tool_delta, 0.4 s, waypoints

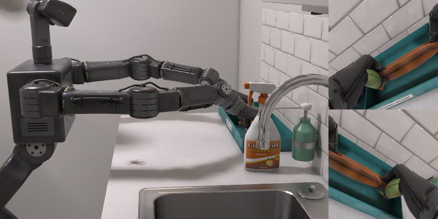R 320 490 1492, 23 97 13, 97 -23 3, 5, tips 18 33 125, 21 53 126, 4 53 126, -13 49 122, -28 50 110. L 312 490 1674, 23 97 -9, -97 23 -5, 3, tips 16 -34 125, 22 -52 126, 4 -52 126, -13 -48 121, -28 -50 109. Base. Camera 1438, 0 25 97, 100 2 0

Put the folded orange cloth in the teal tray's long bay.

R498489501501500500530t496489499i500521498m500519500r500522500l500521500 L501511502499500500531t499512500i498479499m500481500r500477500l500477500 B500500500
